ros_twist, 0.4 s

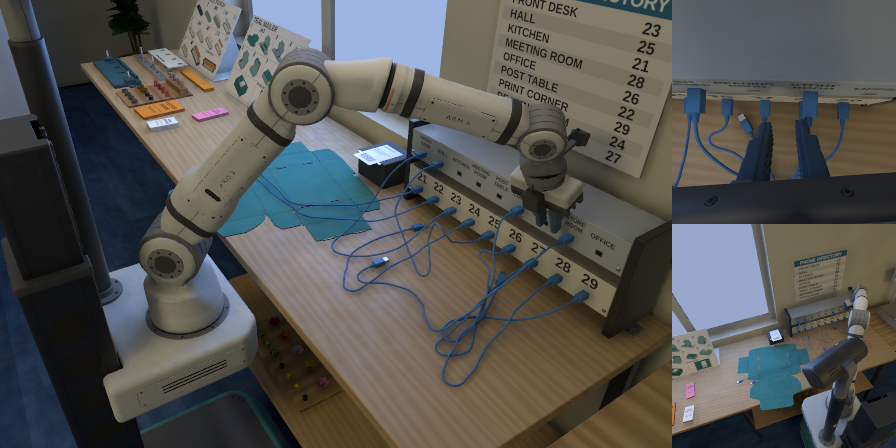R 643 -365 192, 42 5 -91, 11 -99 0, 20. Base. Camera -147 -878 745, 45 71 -55, 84 -54 0

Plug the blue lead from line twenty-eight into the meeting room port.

twist: {linear: {x: -0.045, y: 0.088, z: 0.003}, angular: {x: 0.01, y: 0.00, z: 0.71}}
gripper: {position: 0.020}
cmd_vel: {linear: {x: 0.000, y: 0.000}, angular: {z: 0.000}}
